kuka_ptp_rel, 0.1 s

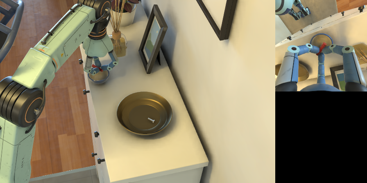R joints -48 7 72 -5 96 8, 314 308 50, 0 0 -100, 77 63 0, 10, tips 0 -14 132, 10 6 131, -11 7 132. Torso joints 285. Camera 204 -622 964, 17 65 -74, 97 -24 1

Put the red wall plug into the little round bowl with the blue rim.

PTP_REL {A1 0.07, A2 -0.16, A3 1.19, A4 0.01, A5 -1.03, A6 0.03}
GRIP(0.0)
